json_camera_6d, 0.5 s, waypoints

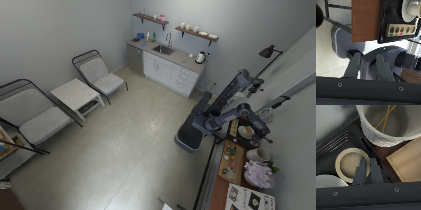R 1032 420 1134, 6 82 57, -88 31 -35, 8. L 1217 -109 1426, -39 86 34, -39 18 -90, 31. Base. Camera 2167, 9 -60 -79
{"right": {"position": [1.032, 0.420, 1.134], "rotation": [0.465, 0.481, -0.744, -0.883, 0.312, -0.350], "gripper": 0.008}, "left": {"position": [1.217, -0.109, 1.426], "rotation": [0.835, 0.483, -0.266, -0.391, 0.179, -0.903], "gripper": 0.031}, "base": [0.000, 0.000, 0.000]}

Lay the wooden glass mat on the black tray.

{"right": {"position": [1.059, 0.450, 1.191], "rotation": [0.458, 0.471, -0.754, -0.885, 0.316, -0.341], "gripper": 0.000}, "left": {"position": [1.218, -0.109, 1.426], "rotation": [0.834, 0.483, -0.266, -0.391, 0.178, -0.903], "gripper": 0.031}, "base": [0.000, 0.000, 0.000]}
